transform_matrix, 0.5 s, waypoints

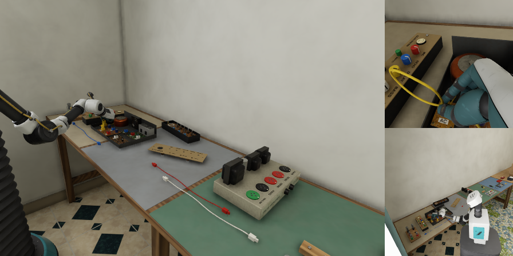R 633 -335 60, 44 49 -75, 76 -65 3, 0, tips 15 35 126, 16 52 126, 7 44 68, -10 42 60, -22 40 55. Base. Camera -630 -979 522, 93 5 -35, 8 -100 5
matrix: 0.478 0.758 0.444 0.633 0.582 -0.652 0.487 -0.335 0.658 0.026 -0.752 0.060; gripper: 0.000; thumb: 0.015 0.035 0.126; index: 0.016 0.052 0.126; middle: 0.007 0.044 0.068; ring: -0.010 0.042 0.060; little: -0.022 0.040 0.055
base: 0.000 0.000 0.000

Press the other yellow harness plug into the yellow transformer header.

matrix: 0.497 0.759 0.422 0.630 0.581 -0.652 0.488 -0.333 0.645 0.003 -0.764 0.060; gripper: 0.020; thumb: 0.015 0.023 0.124; index: 0.015 0.072 0.125; middle: 0.006 0.044 0.074; ring: -0.010 0.039 0.066; little: -0.022 0.040 0.059
